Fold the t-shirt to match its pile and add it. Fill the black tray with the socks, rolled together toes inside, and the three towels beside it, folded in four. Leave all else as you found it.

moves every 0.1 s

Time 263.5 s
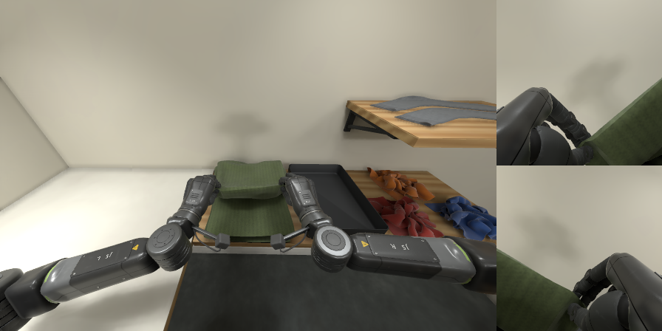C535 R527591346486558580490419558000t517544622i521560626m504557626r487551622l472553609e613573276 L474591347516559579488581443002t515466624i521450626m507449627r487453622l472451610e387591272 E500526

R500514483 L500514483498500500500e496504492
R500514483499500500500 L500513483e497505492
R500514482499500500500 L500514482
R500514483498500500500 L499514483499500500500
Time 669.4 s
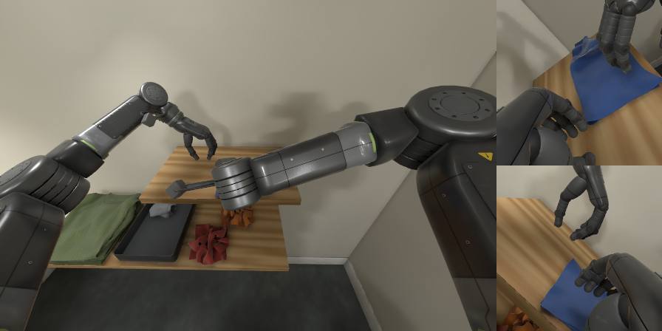C535 R482583338495595532483467593062t515508624i521585626m504585625r488586622l473588609e566525306 L459578372505600501401505490027t515474624i521433625m504432625r487431621l472429609e405553305 E500535

R495517497502510501500
R499517498501506500500
R501516499
R502514498
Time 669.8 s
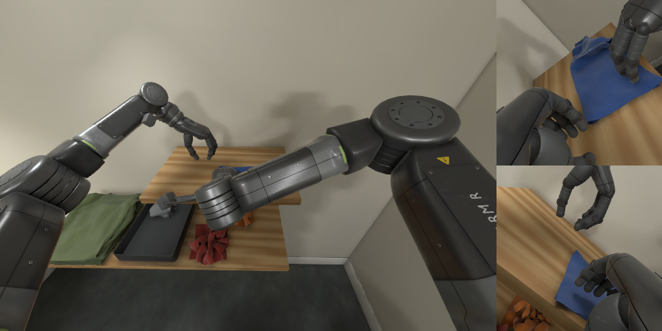C535 R480590338498594534492466594062t515508624i521585626m504585625r488586622l473588609e558529308 L459578372505600501401505490027t515474624i521433625m504432625r487431621l472429609e405553305 E500535

R502508498
hold
hold
hold
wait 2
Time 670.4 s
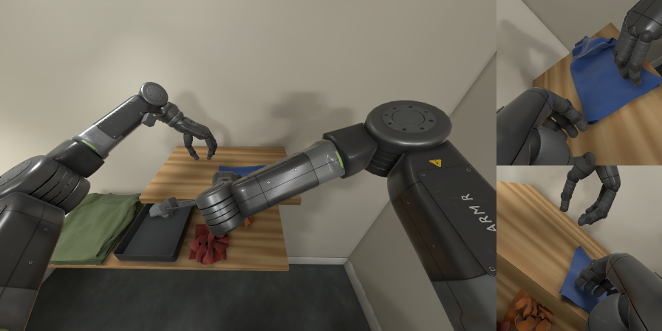C535 R480592338498594534492466594062t515508624i521585626m504585625r488586622l473588609e558531309 L459578372505600501401505490027t515474624i521433625m504432625r487431621l472429609e405553305 E500535

L502499498
R502499499
hold
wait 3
R501499500
